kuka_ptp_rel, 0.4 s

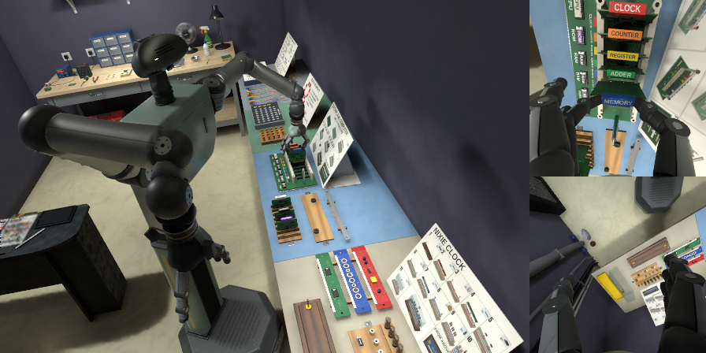R joints -7 139 2 94 -77 48 13, 429 -522 585, 0 0 -100, 0 100 0, 126, tips 0 -75 145, 23 74 147, 0 74 147, -23 74 147. L joints 69 95 -107 88 -56 4 -68, 262 646 145, -7 -2 -100, 88 47 -7, 44, tips 0 33 145, 23 -78 145, 0 -29 146, -23 -77 145. Torso joints 938. Base. Camera 789 -895 1188, -35 73 -59, 93 34 -13

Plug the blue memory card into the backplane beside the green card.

R: PTP_REL {A1 -0.07, A2 0.02, A3 0.02, A4 -0.05, A5 0.02, A6 0.02, A7 0.00}
L: PTP_REL {A1 -0.99, A2 -1.53, A3 -0.95, A4 -2.08, A5 2.20, A6 1.50, A7 -0.20}
L: GRIP(28.7)
